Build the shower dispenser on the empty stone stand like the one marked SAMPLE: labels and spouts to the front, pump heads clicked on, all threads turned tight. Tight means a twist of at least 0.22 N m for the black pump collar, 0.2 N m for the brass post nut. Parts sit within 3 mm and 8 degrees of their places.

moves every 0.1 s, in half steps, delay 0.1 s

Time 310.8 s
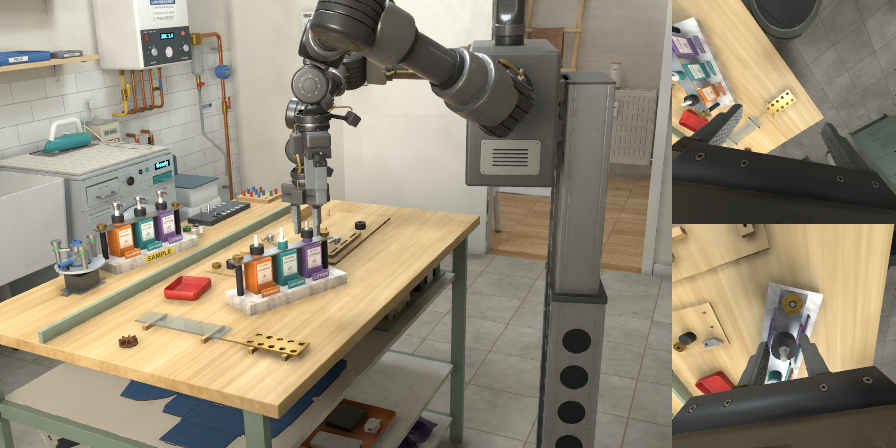C518 R480647684500600500590500456042e508548730 L490599600500600500520500402110e507511544

R500500500500374500500
R500498500498372501500
R500500500500372500500
R501500502500372500500e501490494
R502500499500374500500e500500500
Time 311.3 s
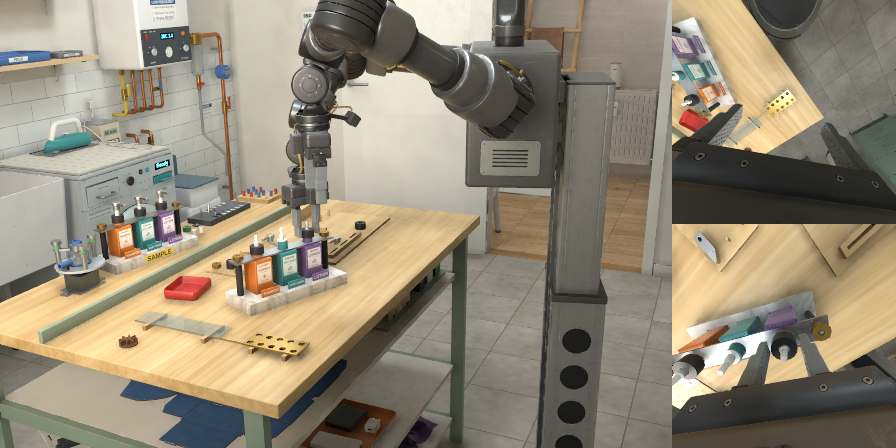C518 R480647684500600500573500568042e509541725 L489599600500600500520500402110e507511544

R500500500500374500500e500504507
R500500500500374500500e499504503
R500500500500374500500
R500498500500374500500e500500500
R500498500500372500500e501500504
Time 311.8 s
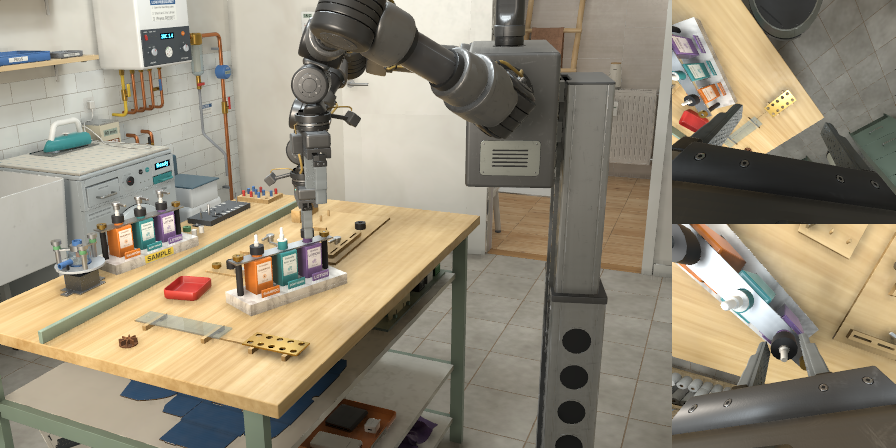C518 R480647684500600500474500597042e509541725 L489599600500600500520500402110e507511544

R501500502500374500500e501500504
R501500502500374500500e500500500
R500500500500372500500e500500500
R500500500500372500500e500498500
R500500500500372500500e500500500
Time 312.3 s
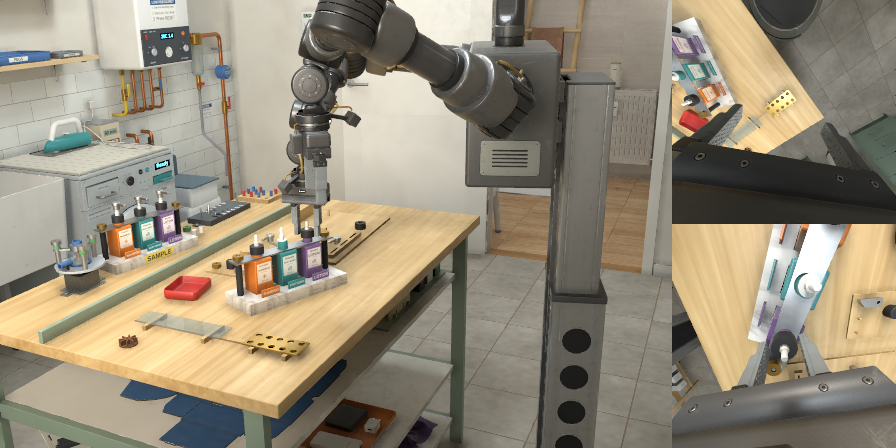C518 R480647684500600500402500522042e509541725 L489599600500600500520500402110e507511544

R500500500500378500500
R500500500500392500500
R500498500500414500460
R502500499499450498460
R500500500500482500464
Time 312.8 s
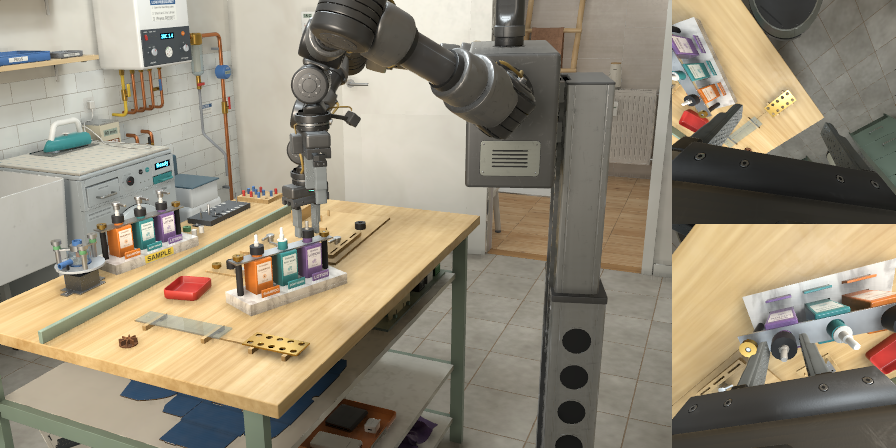C518 R480647684500600500427500432036e509538723 L489599600500600500520500402110e507511544

R501500502500498500500
hold
hold
R500500500500548500500
R500500500500596500500
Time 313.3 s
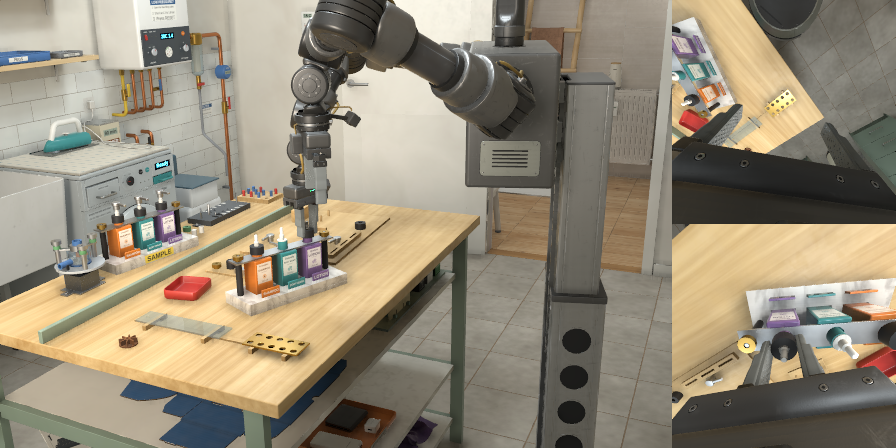C518 R480647684500600500432500427033e509537723 L489599600500600500520500402110e507511544

R500500500500624500500
R501500502500624500500
R501500502500626500500
R501500502500626500500
R501500502500626500500
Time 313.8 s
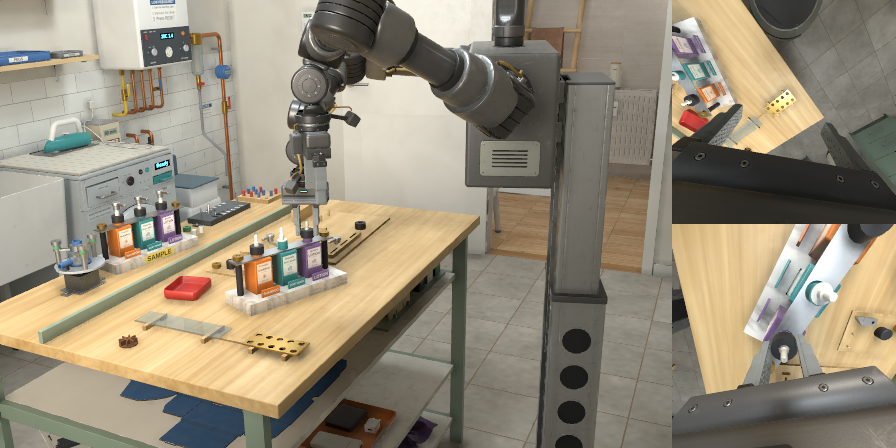C518 R480647684500600500402500522033e508545728 L489599600500600500520500402110e507511544

R501500502500626500500
R501500502500626500500
R501500502500624500500
R501500502500626500500e501512504
R501500502500624500500
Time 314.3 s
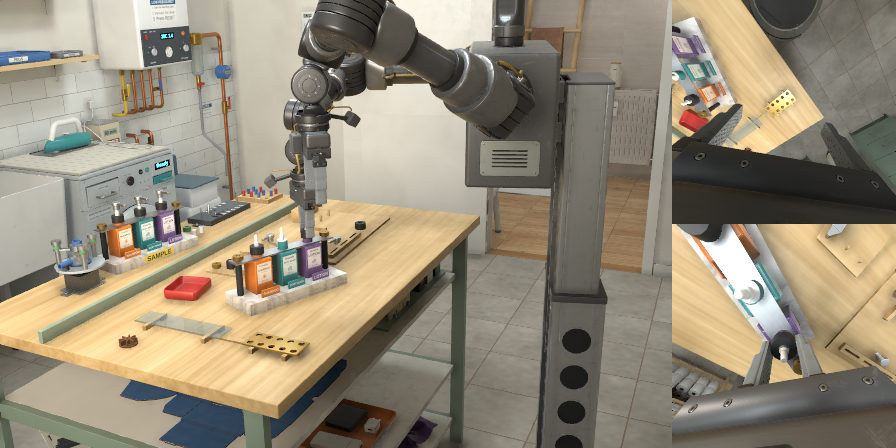C518 R480647684500600500463500593033e508553732 L489599600500600500520500402110e507511544

R500500500500624500500e500502500
R500500500500626500500e498502501
R500500500500626500500e501494497
R500500500500626500500e499496498 Le498498501
R500500500500624500500e499496498 Le498502501
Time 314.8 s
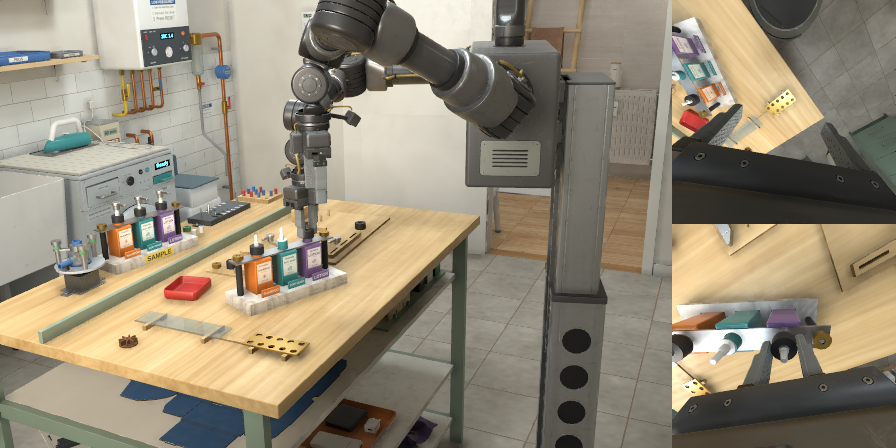C518 R480648684500600500572500569033e508554732 L489599600500600500520500402110e507511544

R500500500500626500500e500502500 Le500500500
R500500500500626500500e498500501
R500500500500626500500e500500500
R500500500500626500500e500500500
R500500500500624500500e500498500
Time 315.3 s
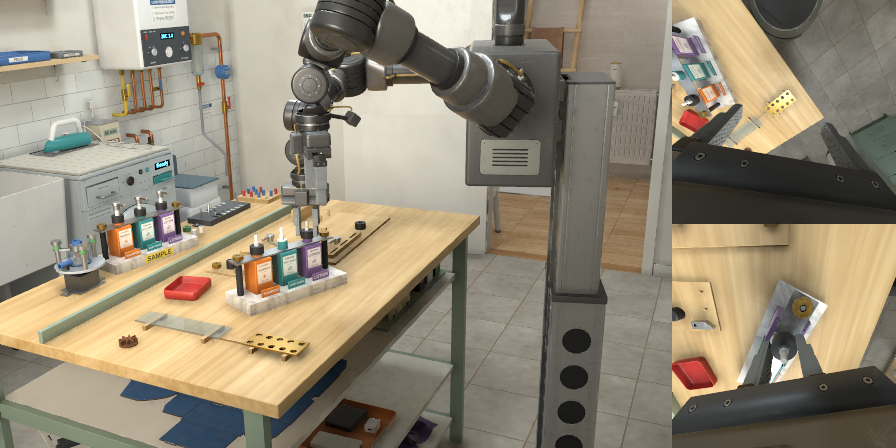C518 R480648684500600500595500469033e508554732 L490599600500600500520500402110e507511544

R500500500500626500500e500502500 Le501502497
R500500500500624500500e500500500
R500500500500606500500e498500501
R500500500500584500510
R500500500500548500509
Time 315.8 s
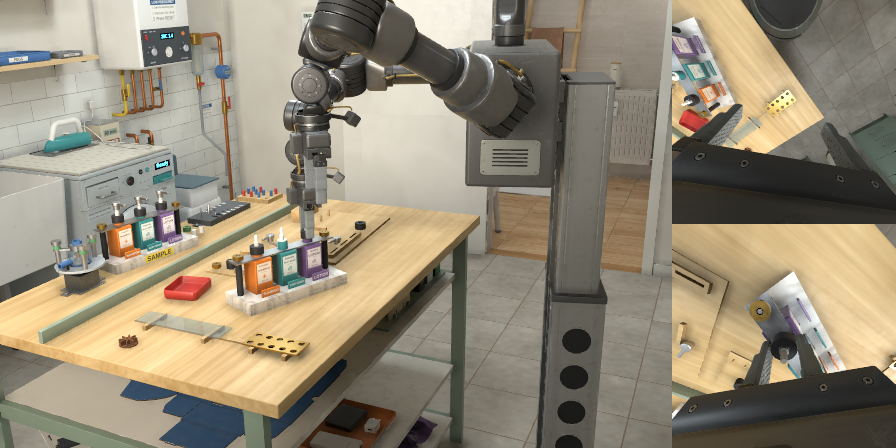C518 R480648684500600500526500404033e508554732 L489599600500600500520500402110e507511544

R500500500500520500500
R500500500500504500500
R500500500500492500500
R500498500500452500500
R500498500500406500500
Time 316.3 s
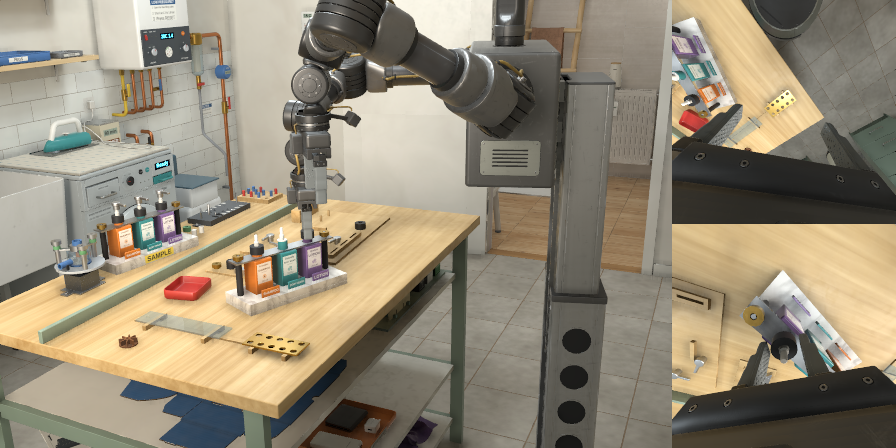C518 R480648684500600500516500401042e508555732 L489599600500600500520500402110e507511544

R500500500500380500500e499466491
R501500502500372500500
R501498502500372500500
R502498499500374500500e500466483
R502500499500372500500
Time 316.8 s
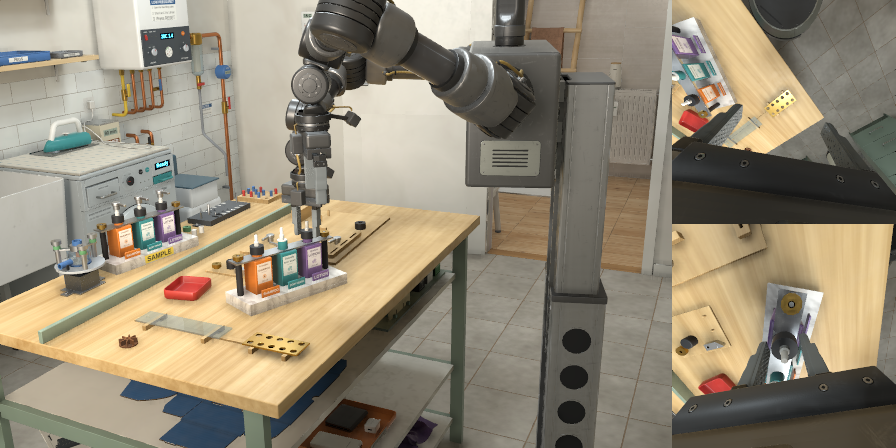C518 R480648684500600500593500463042e508549730 L489599600500600500520500402110e507511544

R500500500500374500500
R500500500500374500500
R500500500500374500500e502482489
R499498503500374500500e502492499
R501500502500372500500e500500500
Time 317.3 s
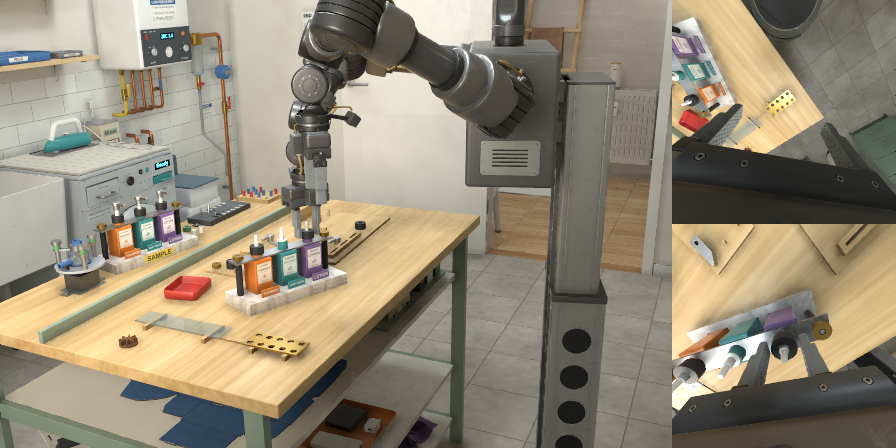C518 R480648684500600500576500565042e508542726 L489599600500600500520500402110e507511544

R500498500498374501500e500498500
R500500500500372500500e500500500
R500500500500374500500e500500500
R500500500500372500500e500500500
R500500500500374500500e499504503
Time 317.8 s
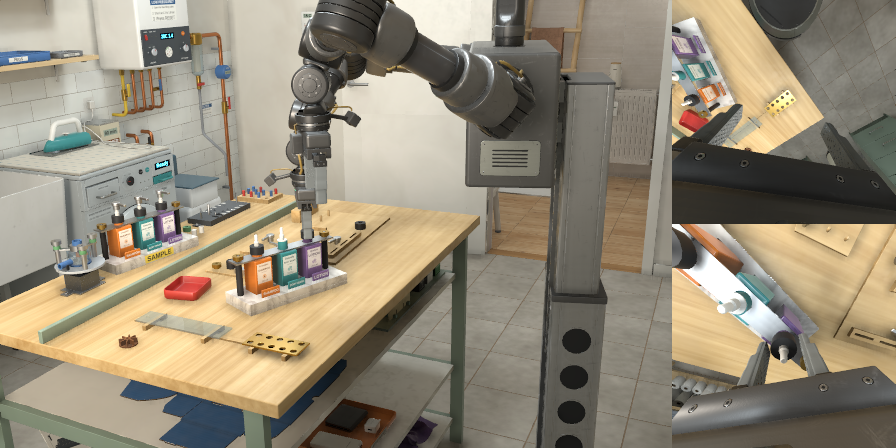C518 R480648684500600500478500598042e508541726 L489599600500600500520500402110e507511544

R500500500500372500500
R500500500500372500500e500498500
R501500502500374500500e500500500
R502500499500374500500e501500504
R500498500500372500500e500500500
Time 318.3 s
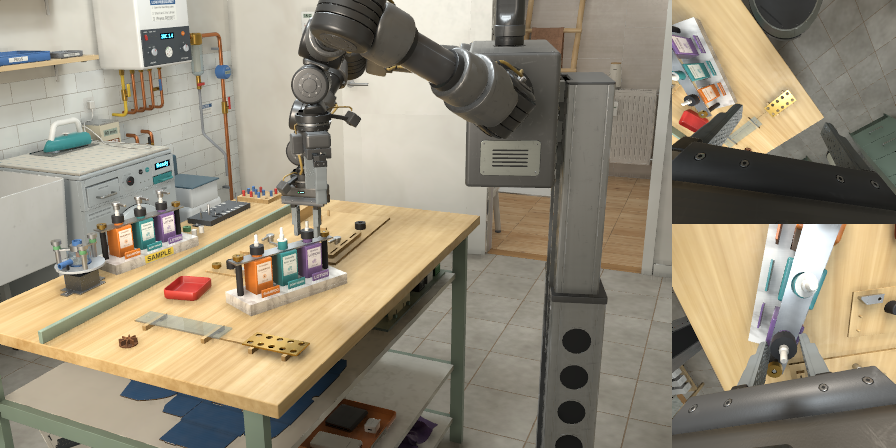C518 R480648684500600500403500526042e508541725 L489599600500600500520500402110e507511544

R500500500500372500500e499504503
R500500500500376500500
R500500500500392500500
R500498500500416500460
R502498499499450498460
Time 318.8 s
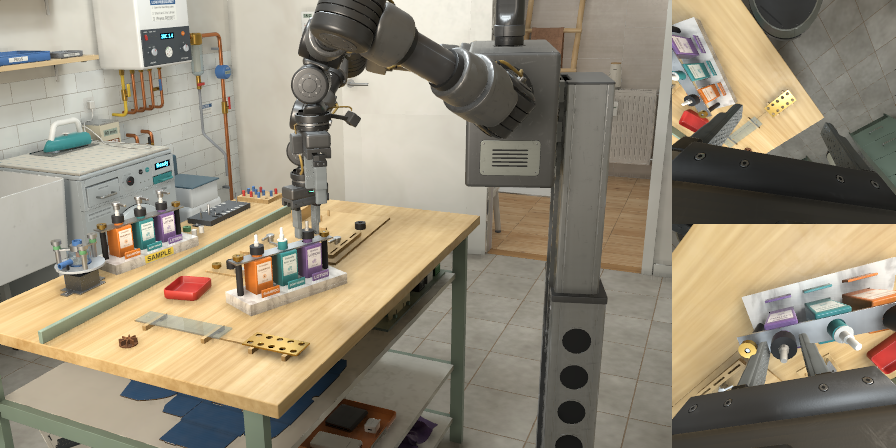C518 R480648684500600500422500437042e509540724 L489599600500600500520500402110e507511544

R501500502500480500460
R500500500500496500500
hold
hold
R500500500500550500500
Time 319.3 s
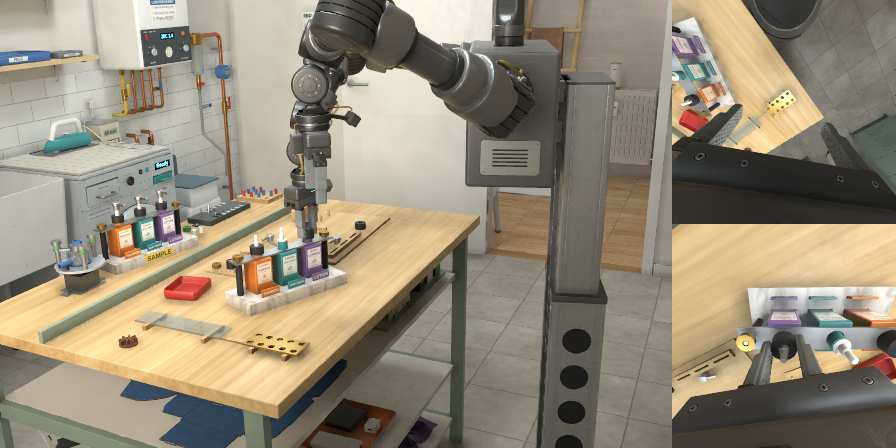C518 R480648684500600500438500421032e509538723 L489599600500600500520500402110e507511544

R500500500500598500500
R500500500500624500500
R500500500500628500500
R500500500500626500500
R500500500500628500500
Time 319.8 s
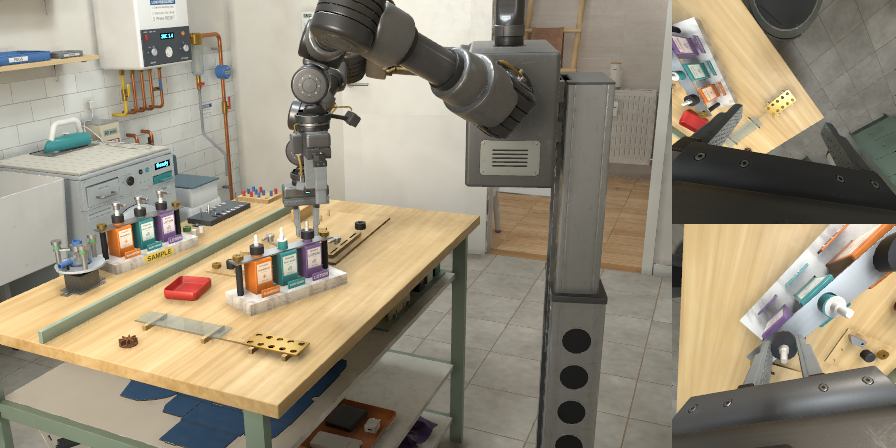C518 R480648684500600500400500495032e508544727 L489599600500600500520500402110e507511544

R500500500500628500500
R500500500500628500500
R500500500500626500500
R500500500500628500500e500524510
R500500500500626500500e499510506
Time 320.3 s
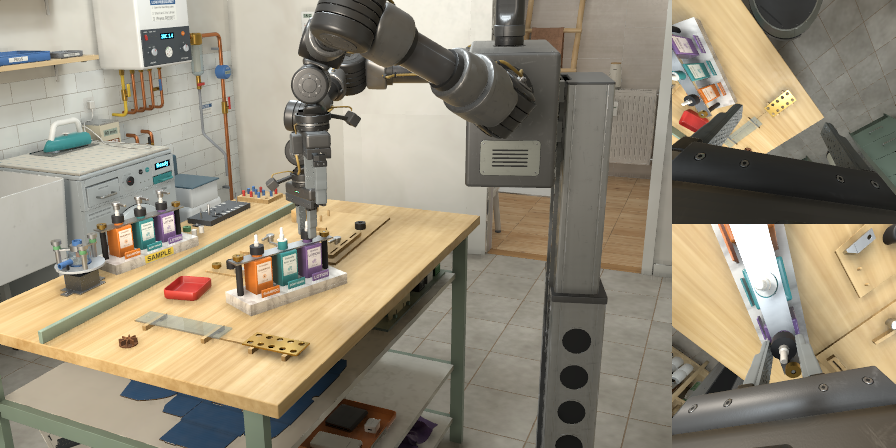C518 R480648684500600500441500580032e508553731 L489599600500600500520500402110e507511544

R500500500500628500500e499506503
R500500500500628500500e499504503
R500500500500628500500e500498500
R500500500500626500500e500500500 Le501502502
R500500500500628500500e500498500
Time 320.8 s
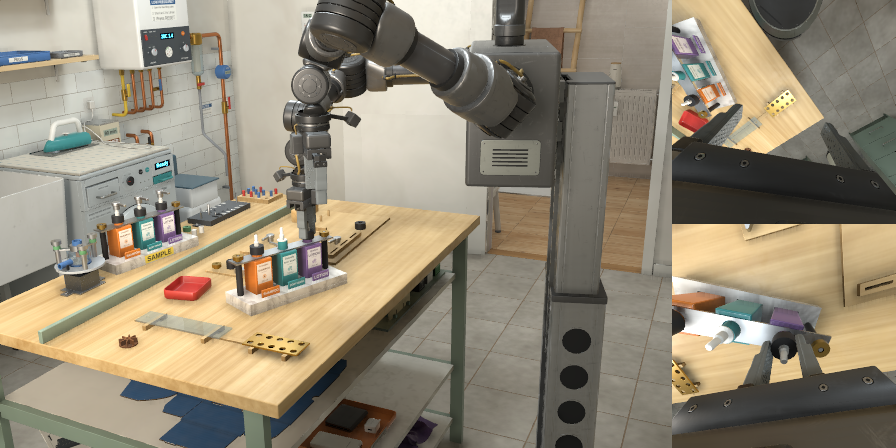C518 R480648684500600500544500590032e508554732 L490599600500600500520500402110e507511544

R500500500500628500500e500500500 Le501500502
R501500502500628500500e501496497 Le501498502
R501500502500626500500e499498498 Le502498499
R501500502500626500500e499500498 Le502498499
R500500500500628500500e500504500
